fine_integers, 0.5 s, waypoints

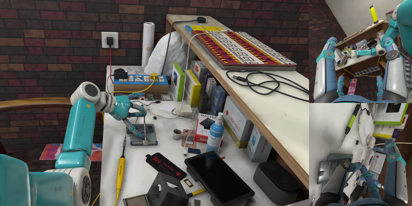R 580 -535 58, 26 -84 -48, -49 -55 68, 0, tips 0 -4 120, 76 0 122, 0 5 121, -82 0 118. L 337 62 327, 8 -99 -7, -95 -10 31, 126, tips 0 73 123, 73 0 123, 0 -73 123, -73 0 123. Camera -131 -443 528, 85 -16 -51, -14 -99 7
57992,-53460,5828,20935,-4042,5988,0,0,-446,12023,7582,0,12170,0,550,12143,-8179,0,11827,33686,6203,32674,14486,-9657,10102,12610,0,7273,12311,7281,0,12307,0,-7281,12307,-7281,0,12308

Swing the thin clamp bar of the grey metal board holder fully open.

57810,-53527,5017,21173,-4593,7283,0,0,1744,10160,7573,0,12178,0,-2604,9018,-7750,0,12059,33796,6085,32613,14486,-9717,10146,12610,0,7274,12311,7282,0,12307,0,-7282,12307,-7282,0,12307
